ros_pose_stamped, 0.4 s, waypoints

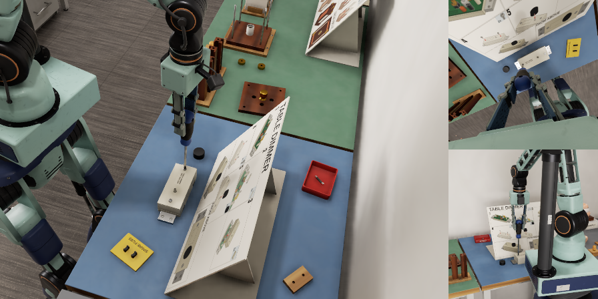R 370 135 1066, -1 0 -100, 0 -100 0, 31. Base. Camera 710 -442 1750, -25 61 -76, 89 46 7
pose: {position: {x: 0.3696, y: 0.1354, z: 1.0659}, orientation: {x: 1.000, y: -0.002, z: -0.005, w: 0.002}}
gripper: {position: 0.0306}
base: {forward: 0.0000, left: 0.0000, turn_left: 0.000}

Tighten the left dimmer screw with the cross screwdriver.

pose: {position: {x: 0.3693, y: 0.1357, z: 1.0628}, orientation: {x: 0.899, y: -0.438, z: 0.000, w: 0.001}}
gripper: {position: 0.0000}
base: {forward: -0.0001, left: -0.0001, turn_left: 0.000}
